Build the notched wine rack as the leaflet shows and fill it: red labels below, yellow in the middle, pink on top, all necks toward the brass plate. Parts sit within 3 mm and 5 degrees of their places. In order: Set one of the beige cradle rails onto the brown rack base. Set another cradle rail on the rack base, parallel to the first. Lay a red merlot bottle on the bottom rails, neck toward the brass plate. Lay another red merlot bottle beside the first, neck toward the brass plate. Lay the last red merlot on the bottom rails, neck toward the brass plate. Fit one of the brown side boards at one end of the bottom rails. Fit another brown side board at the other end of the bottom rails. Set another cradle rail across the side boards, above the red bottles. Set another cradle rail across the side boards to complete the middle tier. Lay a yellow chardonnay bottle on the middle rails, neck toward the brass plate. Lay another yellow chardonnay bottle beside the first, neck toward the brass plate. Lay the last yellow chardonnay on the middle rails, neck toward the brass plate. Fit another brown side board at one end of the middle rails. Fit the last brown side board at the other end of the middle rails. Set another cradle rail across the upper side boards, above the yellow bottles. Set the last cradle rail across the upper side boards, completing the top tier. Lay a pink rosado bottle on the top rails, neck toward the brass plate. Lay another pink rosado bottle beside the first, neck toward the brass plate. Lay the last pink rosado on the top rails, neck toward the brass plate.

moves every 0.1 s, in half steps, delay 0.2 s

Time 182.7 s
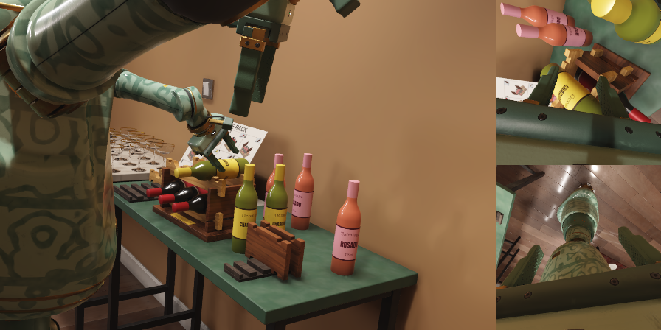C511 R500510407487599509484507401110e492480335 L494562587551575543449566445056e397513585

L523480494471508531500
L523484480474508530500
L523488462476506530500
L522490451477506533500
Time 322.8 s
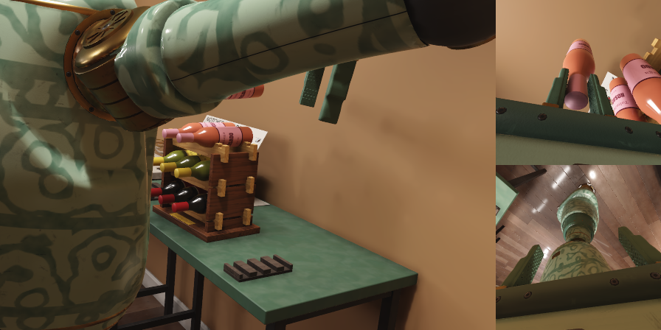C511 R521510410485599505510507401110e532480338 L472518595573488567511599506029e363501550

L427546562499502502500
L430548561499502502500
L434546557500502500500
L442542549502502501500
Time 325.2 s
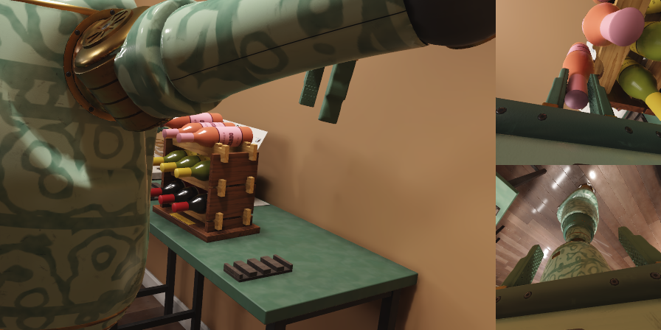C511 R521510410485599505510506401110e532480338 L445546619581497558504600500029e360500548

L499512497504502496500
L500508500
L501504498
L501500498
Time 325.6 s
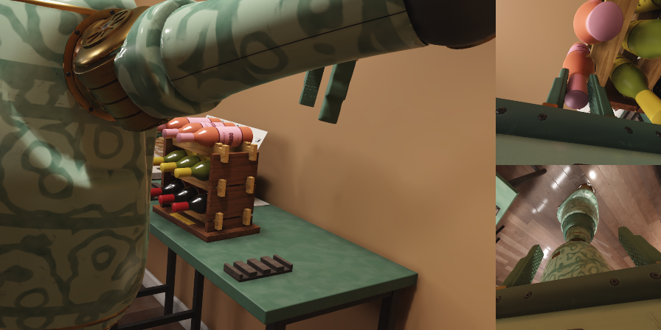C511 R521510410485599505510506401110e532480338 L445549619581496558505600500029e362502549

hold
hold
L499498497499500502530
hold
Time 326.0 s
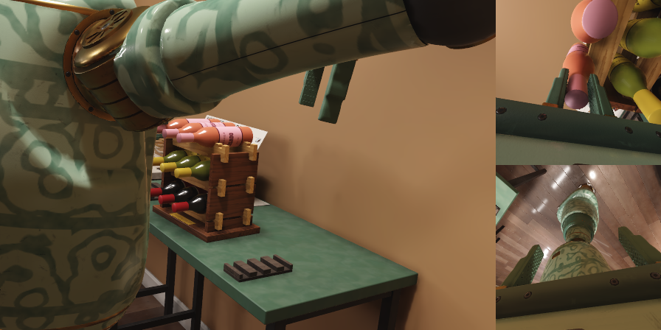C511 R521510410485599505510506401110e532480338 L445550619581495558505600501029e362503549

L499500497
hold
hold
L494500495
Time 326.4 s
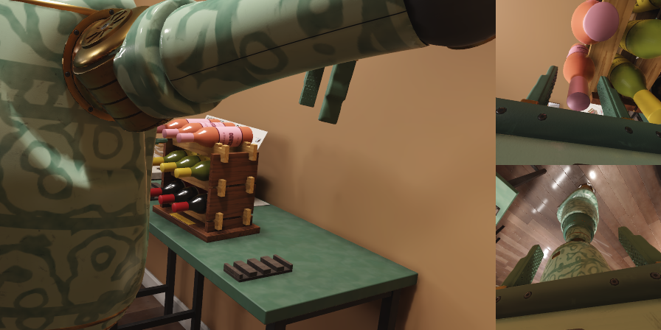C511 R521510409485599505510507401110e532480338 L445550618581496558504600500059e362502549

L486500488
L474500480
L462500472
L447498463
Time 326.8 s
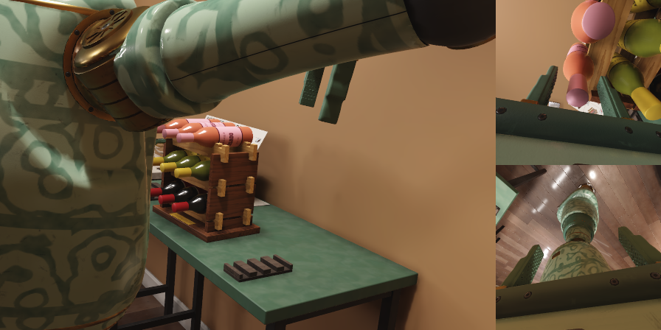C511 R521510409485599505510507401110e532480338 L442550616581496558504600500059e361501548

L437494456e471466477
L435486452e466462470
L436480453e469458469
L441476457
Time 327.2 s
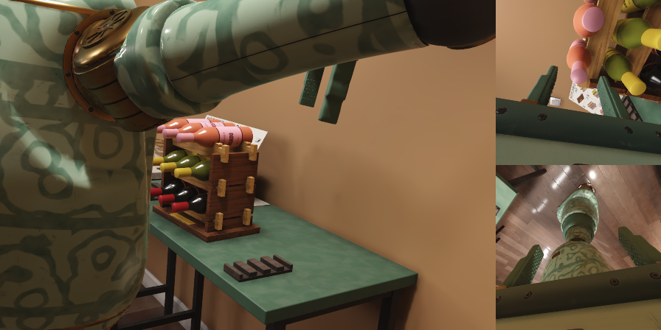C511 R521510409485599505510507401110e532480338 L430549608581496558504600500059e355494544

L451476464
L465480476
L480488486
L490494493
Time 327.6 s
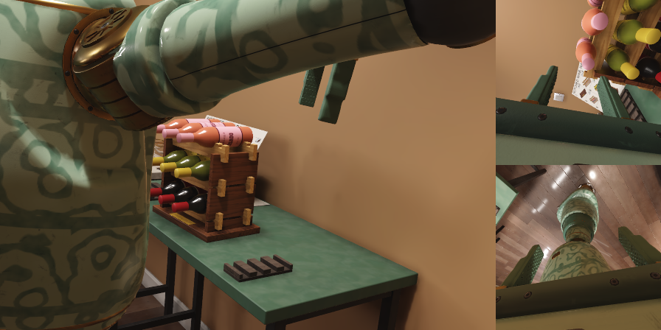C511 R521510409485599505510507401110e532480338 L420544600581496558504600500059e350485538

hold
hold
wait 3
L502500501
hold
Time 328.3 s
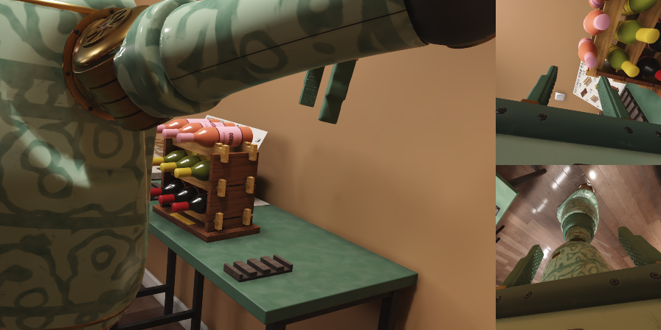C511 R521510409485599505510507401110e532480338 L419544600581496558504600500059e350485537

hold
hold
hold
hold
